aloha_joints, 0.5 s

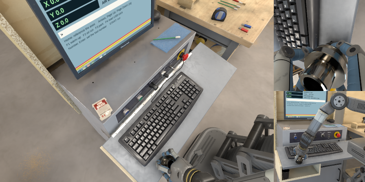R joints -63 71 81 -80 36 0, 363 385 847, 64 0 -76, -54 72 -45, 41, tips 0 -24 121, 34 0 122, 0 30 121, -22 0 122. Torso joints 319. Camera 392 498 1498, 34 -37 -86, -75 -66 -1
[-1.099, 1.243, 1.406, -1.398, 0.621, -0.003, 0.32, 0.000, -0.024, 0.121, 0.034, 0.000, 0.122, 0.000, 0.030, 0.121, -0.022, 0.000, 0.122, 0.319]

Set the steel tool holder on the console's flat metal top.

[-1.097, 1.140, 1.472, -1.323, 0.639, -0.087, 0.20, 0.000, 0.004, 0.105, -0.010, -0.001, 0.096, 0.002, -0.010, 0.096, 0.016, -0.001, 0.093, 0.319]
